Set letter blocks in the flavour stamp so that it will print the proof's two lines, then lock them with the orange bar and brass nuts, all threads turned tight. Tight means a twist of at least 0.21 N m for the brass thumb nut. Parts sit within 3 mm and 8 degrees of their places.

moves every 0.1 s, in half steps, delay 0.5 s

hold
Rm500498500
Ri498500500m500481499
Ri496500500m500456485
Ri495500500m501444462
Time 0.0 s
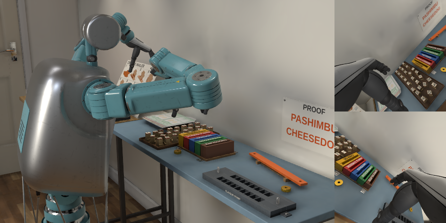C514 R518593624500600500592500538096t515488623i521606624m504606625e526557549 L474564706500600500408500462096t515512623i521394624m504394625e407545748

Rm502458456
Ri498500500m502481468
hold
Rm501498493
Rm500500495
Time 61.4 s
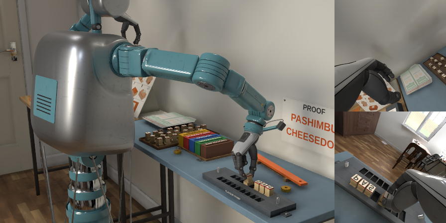C514 R563634574508598484413499451005t515531624i516559625m507545562e534547561 L458539752500600500423500436039t515481624i524426625m506426625e390532772

R502504501499500502500
R502508501497500505500t502514496i502487495
R502508501t501505499i501496499
Rt500499500i500501500
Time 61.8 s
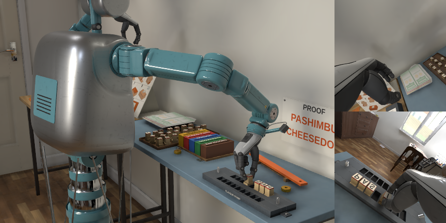C514 R563634574507598484413498452005t515531624i516559625m507545562e535548562 L458539752500600500423500436039t515481624i524426625m506426625e390532772

Rt500499500i500501500
Rt500498500i500501500
Rt500498500i500502500
Rt500495500i499507500m500500502
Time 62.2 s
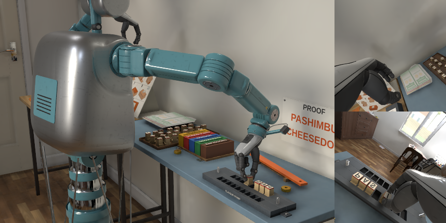C514 R563636574505598483413496452006t515531624i516559625m507545562e537548565 L458539752500600500423500436039t515481624i524426625m506426625e390532772

Rt500495500
Rt500498500m500499507
Rm500499504
R500496500m499499507
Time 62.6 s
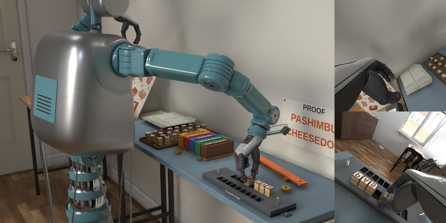C514 R564636574505598483413496452009t515529624i516561626m507545562e537548565 L458539752500600500423500436039t515481624i524426625m506426625e390532772

R500482500m499500505
R499464502t500502500i500497499m499500506
R494446508500504500500t500503500i500495499m500500503
R489440521500512500500t500508499i501490498m500500499
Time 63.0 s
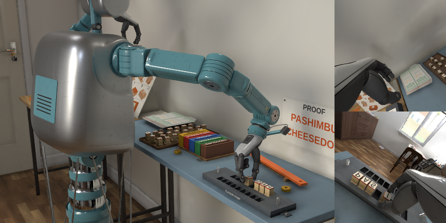C514 R564636574505598483413496452016t515525624i515568626m507544568e537548565 L458539752500600500423500436039t515481624i524426625m506426625e390532772

R470460554500532500500t500499500i500501500m500500501
R451486590500552500500t500505499i501495499m500500499
R440500611500562500500t500498501i500503501m500500502
R437502616500566500500
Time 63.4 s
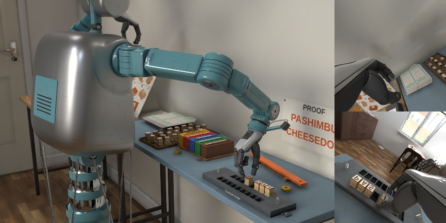C514 R563627575505598483412496453012t515528624i515565625m506543574e535547561 L458539752500600500423500436039t515481624i524426625m506426625e390532772

R435502616502568500500i499503501
R435502618502568500500
R433502618502568500500e507498511
R433502618502568500500e507496511
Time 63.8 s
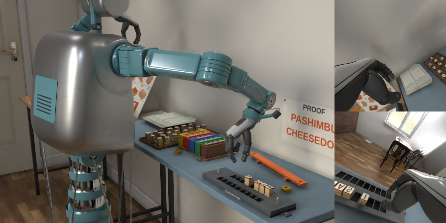C514 R554624591500598482402497482007t515531624i516562625m506543573e535546563 L458539752500600500423500436039t515481624i524426625m506426625e390532772

R435502618502568500500
R435502616502568500500
R433502616502568500500
R434504614502566500500e515502529
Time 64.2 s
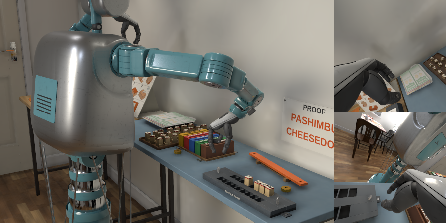C514 R540624615493598484404498529011t515529625i515565626m506543574e537547565 L458539752500600500423500436039t515481624i524426625m506426625e390532772

R440504604502562500500e519496539
R448502594502556500500
R453500587502550500500
R455500578502544500500
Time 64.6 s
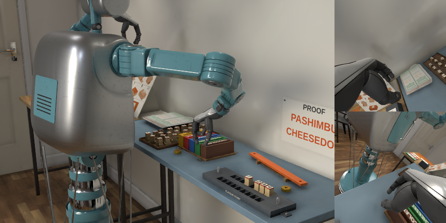C514 R526624639488598488429500570011t515529625i515565626m506543574e539547568 L458539752500600500423500436039t515481624i524426625m506426625e390532772

R455502572502542501500e516524550
R455502572502542501500e509556545
R450502584500548500500e504586561
R445502599500556498500e498596589
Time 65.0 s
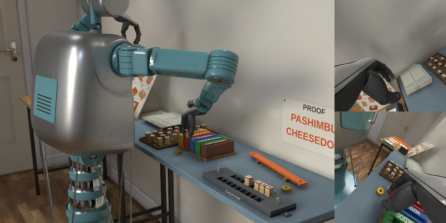C514 R515624659484599493462501593011t515529625i515565626m506543574e543546578 L458539752500600500423500436039t515481624i524426625m506426625e390532772

R444508603502560500500e489594609
R447514597502556500500
R462524564502540500500
R481530531502520500500
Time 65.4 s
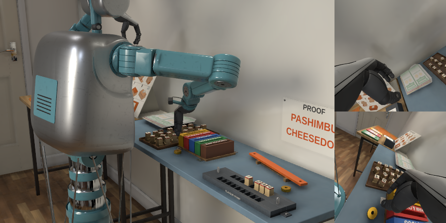C514 R504625678483599498497501600011t515529625i515565626m506543574e546555590 L458539752500600500423500436039t515481624i524426625m506426625e390532772

R496524507
hold
R500504500
hold
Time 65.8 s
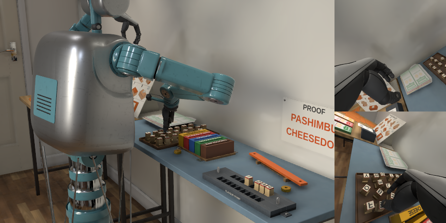C514 R495627694483599504528501596011t515529625i515565626m506543574e542572611 L458539752500600500423500436039t515481624i524426625m506426625e390532772

hold
R495500505500502500500
R493504512
R494518512500502500500
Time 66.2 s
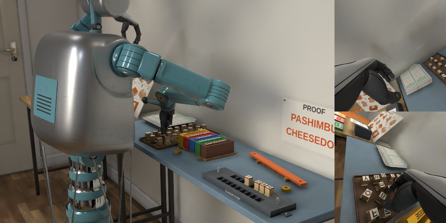C514 R494630695484599505531500595011t515529625i515565626m506543574e541575612 L458539752500600500423500436039t515481624i524426625m506426625e390532772

R497530507
R498530500
R500520500
R500510500
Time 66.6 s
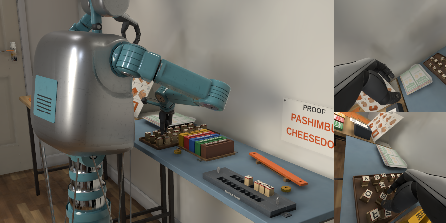C514 R494631696484599505532500595011t515529625i515565626m506543574e540576613 L458539752500600500423500436039t515481624i524426625m506426625e390532772

Rt500504500i500496500
Rt500506500i501494500
R500500500t500506500
Rt500502499i500498499
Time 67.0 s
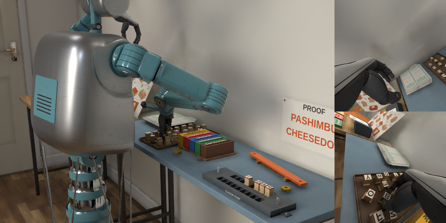C514 R493636697484599505532500595011t515529625i515565626m506543574e538579613 L458539752500600500423500436039t515481624i524426625m506426625e390532772

Rt501508497i501492497m500500499
Rt501514495i502485495m500500497
R500498500t502519493i503482493
R500484500m500500497
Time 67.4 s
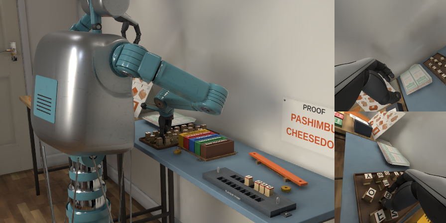C514 R493637697484599506532500595006t515532625i516562626m506543574e538579613 L458539752500600500423500436039t515481624i524426625m506426625e390532772

R500466500m500500497e510478506
R501446498t501517494m500500497e516466507
R506434490500494500500m500500497
R525450459498474500500
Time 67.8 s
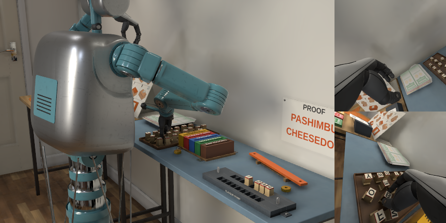C514 R493636697484599505532500595004t516533624i516560625m506544572e538579613 L458539752500600500423500436039t515481624i524426625m506426625e390532772

R542478426496454501500m500500497
R552494408496444501500
R552498406498440500500e512414401
R551500410498442500500m500500497e503416417
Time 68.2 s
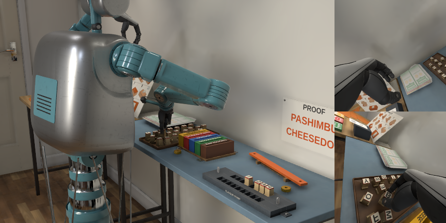C514 R494626696484599506531500595004t515533624i516560625m506544569e541573614 L458539752500600500423500436039t515481624i524426625m506426625e390532772

R552500416498448500500e494436432
R549500421498450500500
R550502416498446500500m500501498
R553502410496442501500
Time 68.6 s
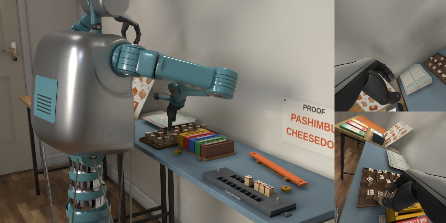C514 R505623676484599496489502599004t515533624i516560625m506544566e546558593 L458539752500600500423500436039t515481624i524426625m506426625e390532772

R555500401496438501500
R558500390498430500500
R565500382498426499500
R568502377498424499500
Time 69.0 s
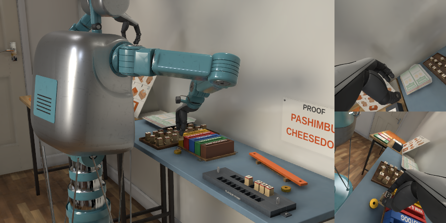C514 R515623659487599490453503588004t515533624i516560625m507544563e544549579 L458539752500600500423500436039t515481624i524426625m506426625e390532772

R568502377495422497500
R567502375495422497500
R567500375495422497500
R567500373497424497500
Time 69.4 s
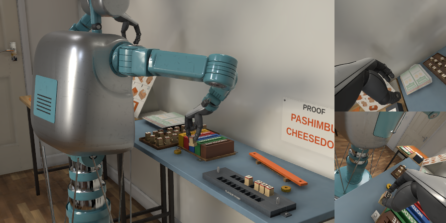C514 R526623639493599485421504561004t515533624i516560625m507545563e539548570 L458539752500600500423500436039t515481624i524426625m506426625e390532772

R567502375497424497500
R566502378497426497500
R562502387497432497500
R543512420496452499500
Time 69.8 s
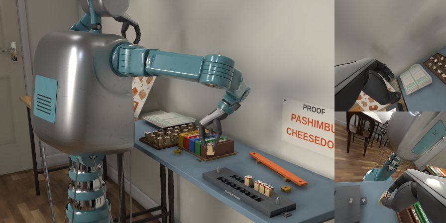C514 R541623614504599484401506511004t515533624i516560625m507545563e536548564 L458539752500600500423500436039t515481624i524426625m506426625e390532772

R523524458496474499500
R508532484
R503528493
R500516498
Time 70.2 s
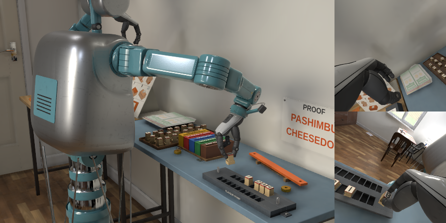C514 R554623590514598489408508461004t515533624i516560625m507545563e531547557 L458539752500600500423500436039t515481624i524426625m506426625e390532772

R500506500
hold
hold
hold
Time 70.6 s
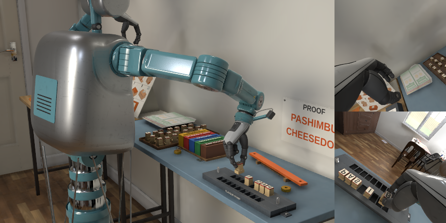C514 R557629584515598489413508451004t515533624i516560625m507545563e531548557 L458539752500600500423500436039t515481624i524426625m506426625e390532772

R500508502t503517494i503483494
R500518502500502500500
R500518502
R500512500
R495506497
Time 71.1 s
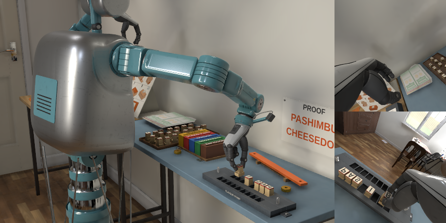C514 R557630584515598489413508451004t515533624i516560625m507545563e531548557 L458539752500600500423500436039t515481624i524426625m506426625e390532772

R495504497
R500506500496500509500
R507508503492500516500
R507508504493500514500
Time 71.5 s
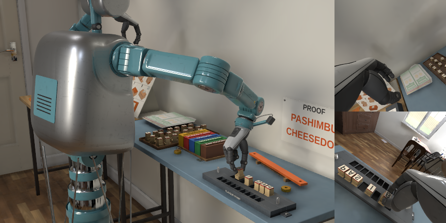C514 R557633584515598489413508451004t516533624i516560625m507545563e532549559 L458539752500600500423500436039t515481624i524426625m506426625e390532772

hold
R500500500498500500500
hold
hold
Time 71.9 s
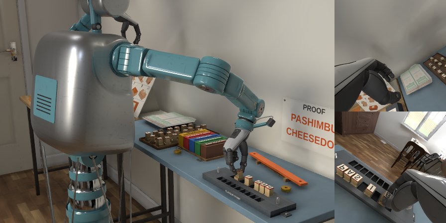C514 R557634584509599486413501451004t516533624i516560625m507545563e534550562 L458539752500600500423500436039t515481624i524426625m506426625e390532772

R500504500499500502500
R502508501499500504500t501513496i502486495
R502508501t500504499i500495499
Rt500499500i500501500
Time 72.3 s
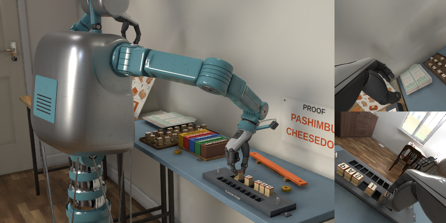C514 R558634584507598484413498451004t516533624i516560625m507545563e536551564 L458539752500600500423500436039t515481624i524426625m506426625e390532772

Rt500499500i500501500
Rt500498500i500502500
Rt500498500i500502500
Rt500495500i500505500m500500502
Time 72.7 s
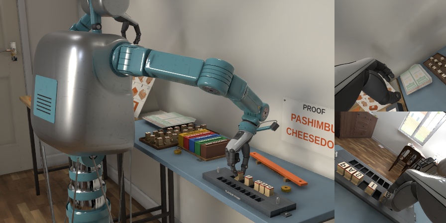C514 R558636585505598483413496451006t516533624i515561626m507545563e536552565 L458539752500600500423500436039t515481624i524426625m506426625e390532772

hold
Rm500499507
Rm500500506
R500496500m500499504
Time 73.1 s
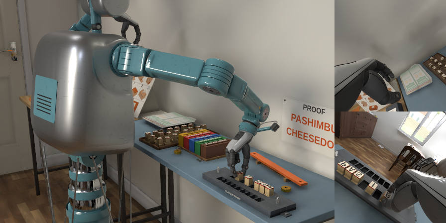C514 R558636585505598483413496451009t516530624i515563626m507545563e536552565 L458539752500600500423500436039t515481624i524426625m506426625e390532772

R500482500m500500502
R500464502m500500502
R496446507498502500500
R490440521498504500500m500500502
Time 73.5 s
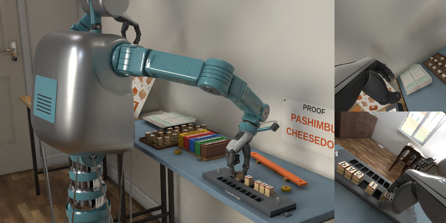C514 R558636585505598483413496451015t516526624i515568626m507544568e536552565 L458539752500600500423500436039t515481624i524426625m506426625e390532772

R475458559498506499500m500500502
R459484596498510499500m500500502
R449500617495512497500m500500502e535508562
R447504623495514497500e538508575
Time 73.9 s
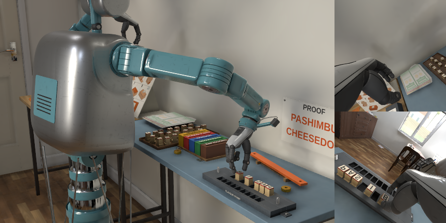C514 R557629585505598483412496452015t516526624i515568626m507544571e535550563 L458539752500600500423500436039t515481624i524426625m506426625e390532772

R447502625495514497500
R445502626496516499500
R445502626498516499500
R447502623498514499500
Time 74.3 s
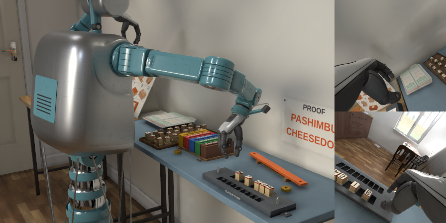C514 R550623602506598481410497457015t516526624i515568626m507544573e539550569 L458539752500600500423500436039t515481624i524426625m506426625e390532772

R447502625497514497500e513514606
R445504626495514497500e504512612
R445502626496514499500e495514612
R447502623498514499500e486518608
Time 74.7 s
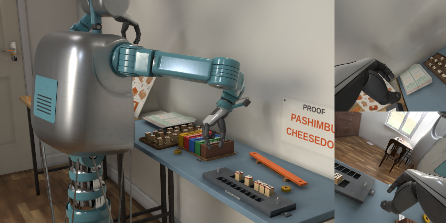C514 R537624631506597476405498468015t516526624i515568626m507544574e546553588 L458539752500600500423500436039t515481624i524426625m506426625e391532772

R447502623497514497500e477516610
R447502625497514497500e465514615
R447502625496514499500e453514616
R449504623496514499500e441514615
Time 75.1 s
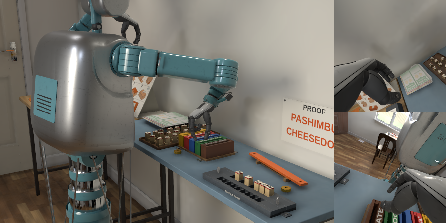C514 R527624654505596472403498477015t516526624i515568626m507544574e547557611 L458539752500600500423500436039t515481624i524426625m506426625e390532772

R451510614498514499500e432514606
R457518598498512499500e427516593
R475528561500506498500
R492530527
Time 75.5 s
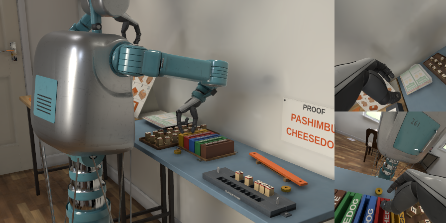C514 R516624680503595468401499487015t516526624i515568626m507544574e539560636 L458539752500600500423500436039t515481624i524426625m506426625e390532772

R501522504
hold
hold
hold
